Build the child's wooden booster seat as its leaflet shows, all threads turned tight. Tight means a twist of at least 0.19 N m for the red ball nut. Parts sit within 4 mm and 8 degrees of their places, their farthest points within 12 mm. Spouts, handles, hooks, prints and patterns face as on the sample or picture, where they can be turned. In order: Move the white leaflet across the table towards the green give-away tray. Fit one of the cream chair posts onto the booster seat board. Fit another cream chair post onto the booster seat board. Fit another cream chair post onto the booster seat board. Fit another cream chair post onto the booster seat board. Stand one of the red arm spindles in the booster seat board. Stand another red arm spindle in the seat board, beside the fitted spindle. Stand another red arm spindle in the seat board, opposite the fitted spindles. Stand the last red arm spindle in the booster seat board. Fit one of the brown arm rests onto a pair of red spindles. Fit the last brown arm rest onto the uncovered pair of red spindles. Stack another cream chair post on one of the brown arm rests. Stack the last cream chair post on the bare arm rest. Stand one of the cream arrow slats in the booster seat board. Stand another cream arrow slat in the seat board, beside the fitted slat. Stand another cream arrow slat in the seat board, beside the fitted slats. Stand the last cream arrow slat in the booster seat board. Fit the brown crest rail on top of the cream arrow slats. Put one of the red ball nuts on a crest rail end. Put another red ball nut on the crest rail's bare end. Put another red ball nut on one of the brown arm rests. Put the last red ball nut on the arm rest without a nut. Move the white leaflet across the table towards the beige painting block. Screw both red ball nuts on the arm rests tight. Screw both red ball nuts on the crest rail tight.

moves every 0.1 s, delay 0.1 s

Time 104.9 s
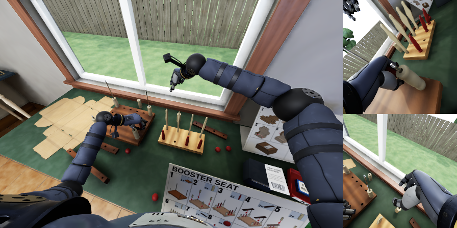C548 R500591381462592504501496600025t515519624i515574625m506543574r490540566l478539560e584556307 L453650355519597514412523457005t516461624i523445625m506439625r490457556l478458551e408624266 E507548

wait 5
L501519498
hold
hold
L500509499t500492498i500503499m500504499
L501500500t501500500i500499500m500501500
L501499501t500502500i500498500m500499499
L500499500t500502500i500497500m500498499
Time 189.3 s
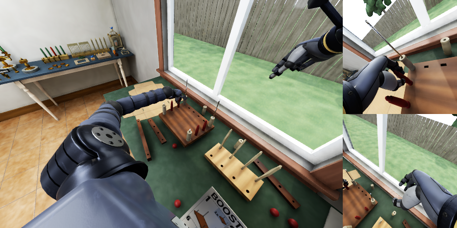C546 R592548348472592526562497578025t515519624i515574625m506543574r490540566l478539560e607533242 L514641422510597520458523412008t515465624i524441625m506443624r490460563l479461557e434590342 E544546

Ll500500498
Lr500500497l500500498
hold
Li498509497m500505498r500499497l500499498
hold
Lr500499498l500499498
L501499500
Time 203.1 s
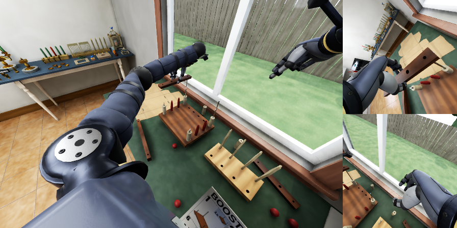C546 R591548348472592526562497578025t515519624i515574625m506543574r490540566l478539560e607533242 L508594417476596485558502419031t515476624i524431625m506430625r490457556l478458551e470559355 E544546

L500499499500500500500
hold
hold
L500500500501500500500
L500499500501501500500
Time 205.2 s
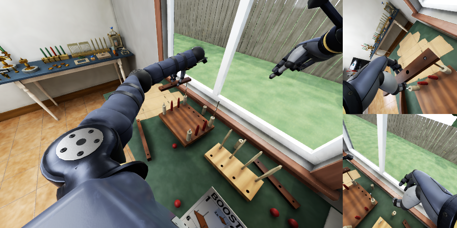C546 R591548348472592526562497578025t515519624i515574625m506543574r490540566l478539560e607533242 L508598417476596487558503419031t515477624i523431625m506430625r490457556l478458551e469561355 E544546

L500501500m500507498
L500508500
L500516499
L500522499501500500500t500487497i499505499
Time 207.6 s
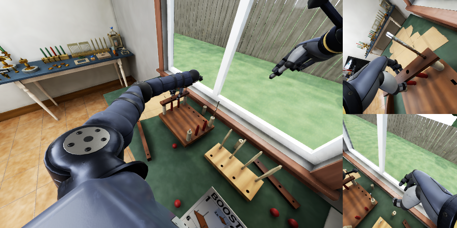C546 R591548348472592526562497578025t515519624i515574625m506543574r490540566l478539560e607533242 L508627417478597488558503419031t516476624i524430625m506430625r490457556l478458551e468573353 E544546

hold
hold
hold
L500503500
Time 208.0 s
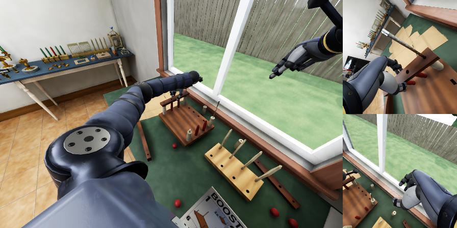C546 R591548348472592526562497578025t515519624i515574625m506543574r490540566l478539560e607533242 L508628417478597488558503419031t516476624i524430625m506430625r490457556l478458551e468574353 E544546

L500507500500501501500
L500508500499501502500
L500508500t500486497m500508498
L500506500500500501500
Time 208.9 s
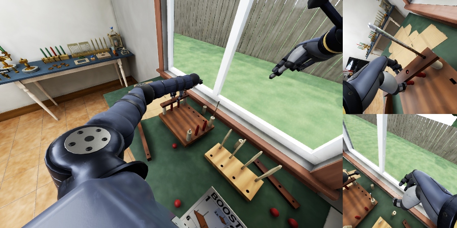C546 R591548348472592526562497578025t515519624i515574625m506543574r490540566l478539560e607533242 L508631417476596487558504418030t515476624i524431625m506431625r490457556l478458551e470575353 E544546

L499504500
L499504500500499501500
hold
Lt501481495m500509497
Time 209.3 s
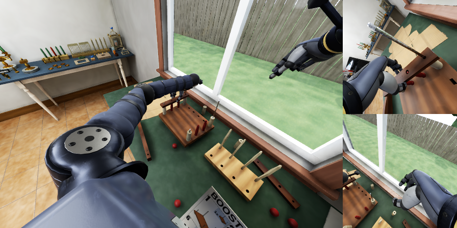C546 R591548348472592526562497578025t515519624i515574625m506543574r490540566l478539560e607533242 L508631417476596488558504419030t515476624i524431625m506431624r490457556l478458551e471575353 E544546

L499503500499500500500
hold
Lt501480495
Lt501485497i499505499m500507498
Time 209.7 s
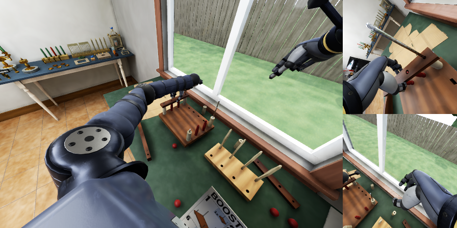C546 R591548348472592526562497578025t515519624i515574625m506543574r490540566l478539560e607533242 L508631417476596487558504419031t515476624i523431625m506430624r490457556l478458551e471575353 E544546

L499502500t500495499i500502499m500503499
L499500500t500501500i500499500m500499500
Lt500502500i500498500m500498500
Lt500503500i500497500m500497500
Lt500504500i500496500m500496500
Lt500505500i500495500m500496500r500500503l500500503
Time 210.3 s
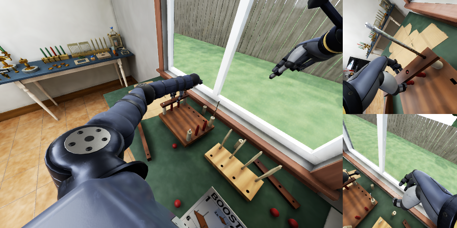C546 R591548348472592526562497578025t515519624i515574625m506543574r490540566l478539560e607533242 L508631417475596487558503419036t515479624i524429625m506428625r490457556l478458551e471575353 E544546

Lm500497500r500501504l500501503
L501498500t500502500r500502507l501502506
L503489502m500499500r500501504
L505479503500501499500r500499504l500500503
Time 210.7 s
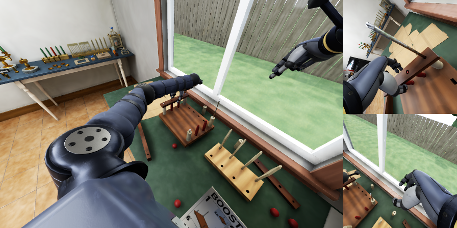C546 R591548348472592526562497578025t515519624i515574625m506543574r490540566l478539560e607533242 L508631417475596487558504419044t515483624i524424625m506424625r490459560l478460555e471575353 E544546

L506469503501504497500i500499500r500500502l500500502
L505464502501508495500r500500502l500500502
L502468499501512492500l501501502
L498476495500514490500r500501501e463488502
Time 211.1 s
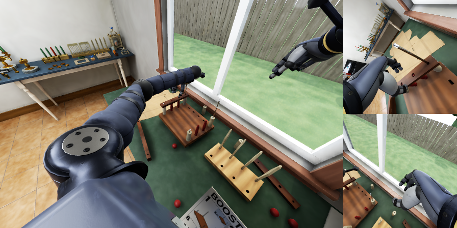C546 R591548348472592526562497578025t515519624i515574625m506543574r490540566l478539560e606533242 L510619418479597489553502415045t515484624i524423625m506424625r490459564l478460558e468570354 E544546

L495483490500515489500r500501501e457492499
L493487485501516489500r500501501
L492491480501516489500
L492492477500515489500
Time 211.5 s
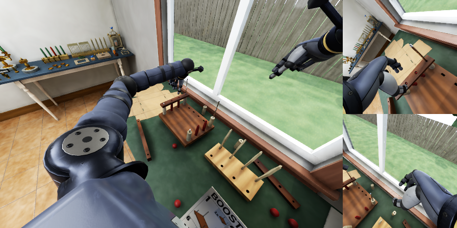C546 R592548348472592526562497578025t515519624i515574625m506543574r490540566l478539560e607533242 L509610413494600494529496404045t515484624i524423625m506424625r490460566l479461560e445567353 E544546

L492493477500515489500
L492494477501516489500
L492494477501516489500
L491493477500515489500
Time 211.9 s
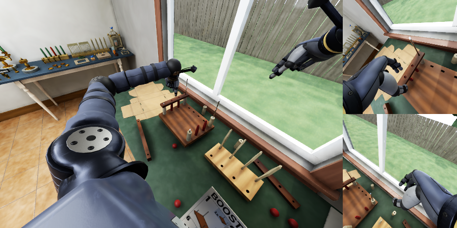C546 R591548348472592526562497578025t515519624i515574625m506543574r490540566l478539560e607533242 L506607403509599495504495400045t515484624i524423625m506424625r490460566l479461560e426563346 E544546

L491493478500515489500
L492494478500515489500
L493494479500515489500
L493494481500514490500
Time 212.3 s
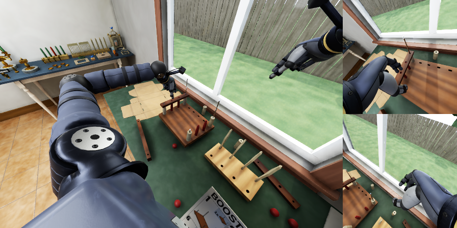C546 R591548348472592526562497578025t515519624i515574625m506543574r490540566l478539560e607533242 L503604393524597492480497402045t515484624i524423625m506424625r490460566l479461560e411556337 E544546

L494496485500511493500
L496498491500507495500
L499499496
L500500499
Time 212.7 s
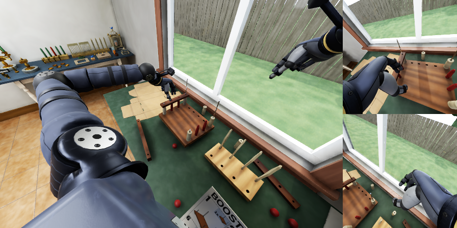C546 R592548348472592526562497578025t515519624i515574625m506543574r490540566l478539560e607533242 L501603388532594488467500406045t515484624i524423625m506424625r490460566l479461560e406552333 E544546

hold
hold
hold
hold
B500500495
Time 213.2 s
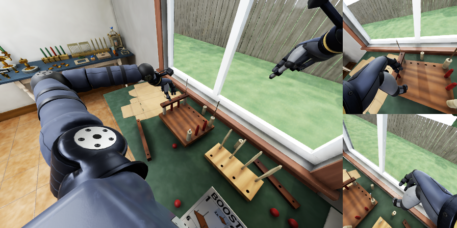C546 R591548348472592526562497578025t515519624i515574625m506543574r490540566l478539560e607533242 L501603387532594488466500406045t515484624i524423625m506424625r490460566l479461560e405552332 E544546

B500500482
R501500499 B500500463
R503500498 L503499499 B500500448
B500500440
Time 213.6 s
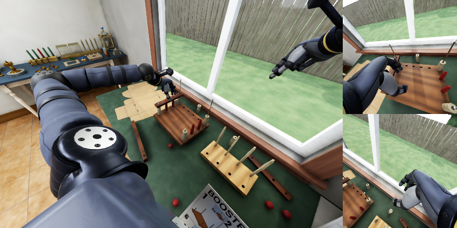C546 R592548348472592526562497578025t515519624i515574625m506543574r490540566l478539560e607533244 L501603387532594488466499406045t515484624i524423625m506424625r490460566l479461560e404552330 E544546

R503500498 B500500441
B500500448
B500500462
R497499501 B500500480
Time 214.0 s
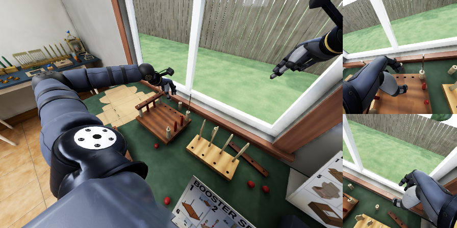C546 R592548348472592526562497578025t515519624i515574625m506543574r490540566l478539560e606533242 L501603387532594488466499406045t515484624i524423625m506424625r490460566l479461560e405552333 E544546

R497500501
R497500502 L497500501
hold
hold
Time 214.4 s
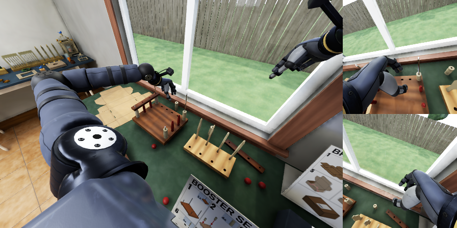C546 R591548348472592526562497578025t515519624i515574625m506543574r490540566l478539560e607533242 L501603388532594488466500406045t515484624i524423625m506424625r490460566l479461560e406552332 E544546

L501500499
hold
hold
hold
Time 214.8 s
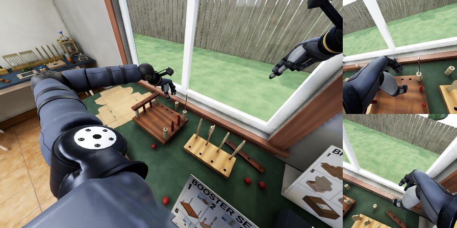C546 R591548348472592526562497578025t515519624i515574625m506543574r490540566l478539560e607533242 L501603388532594488466499406045t515484624i524423625m506424625r490460566l479461560e405552332 E544546

E497500
E479500
E452500
E430500
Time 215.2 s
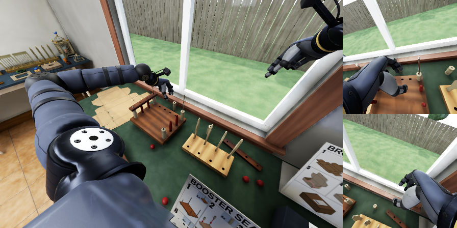C546 R586548352471592525558497581025t515519624i515574625m506543574r490540566l478539560e606533247 L493603387533594489471499404045t515484624i524423625m506424625r490460566l479461560e401552328 E542546

E426500
E446500
hold
hold
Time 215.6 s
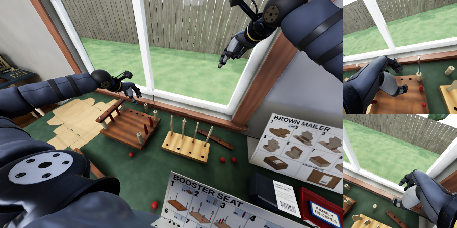C546 R549548372465592516534497594025t515519624i515574625m506543574r490540566l478539560e597533276 L450603380534594499498499400045t515484624i524423625m506424625r490460566l479461560e377552297 E526546

hold
hold
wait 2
L502492507500501501500t500501500i500499500m500498500
L505482515501502503500
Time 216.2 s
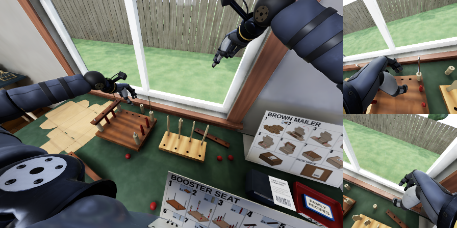C546 R545548373465592515531497595025t515519624i515574625m506543574r490540566l478539560e596533278 L447602379534594500500499400045t515484624i524423625m506424625r490460566l479461560e376552295 E524546

L513475522502504504500
L521473527502505506500
L534478524502506507500
L546488517502506508500
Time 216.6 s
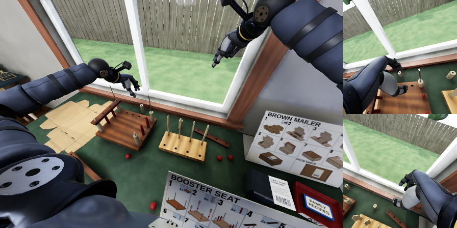C546 R545548373465592515531497595025t515519624i515574625m506543574r490540566l478539560e596533278 L452593388528596500495501400047t515484624i524422625m506422625r490460566l479461560e382557304 E524546

L552500508503506508500
L553510499503505507500
L552516493502505505500e531510525
L551519491502504505500
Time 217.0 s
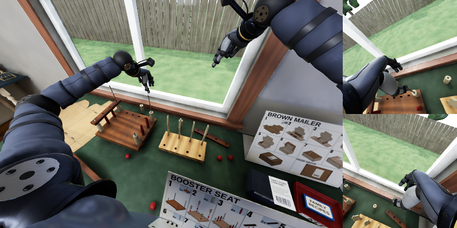C546 R545548373465592515531497595025t515519624i515574625m506543574r490540566l478539560e596533278 L476593391516599501485504401048t515484624i524422625m506422625r490460566l479461560e400566323 E524546

L550520491502504505500
L551520491502505505500
L550520492502504505500
L550520491502504505500
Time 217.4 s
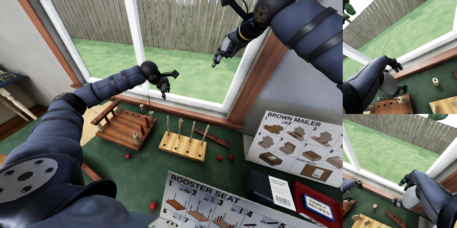C546 R545548373465592515531497595025t515519624i515574625m506543574r490540566l478539560e596533278 L495601388510599503479505402048t515484624i524422625m506422625r490460566l479461560e412570330 E524546

L550520491502504505500e543509514
L551519491502505505500e544507512
L551519491502505505500e546508509
L550519491502504505500e548508506
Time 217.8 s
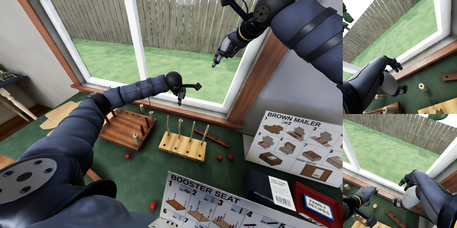C546 R545548373465592515531497595025t515519624i515574625m506543574r490540566l478539560e596533278 L517610384502600505472506404048t515484624i524422625m506422625r490460566l479461560e432575336 E524546

L550519491502504505500e548506503
L550520491502504505500
L550520491502504504500
L550520491502505504500
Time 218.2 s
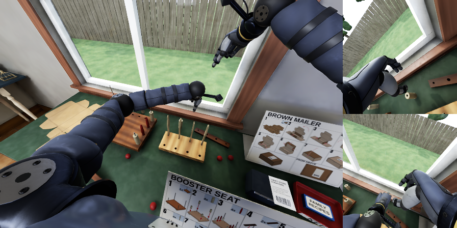C546 R545548373465592515531497595025t515519624i515574625m506543574r490540566l478539560e596533278 L539618380494600508465505406048t515484624i524422625m506422625r490460566l479461560e454578337 E524546

L550520491502505505500
L550521490502504505500e554500485
L545525486502504505500e550501482
L537529480502505505500
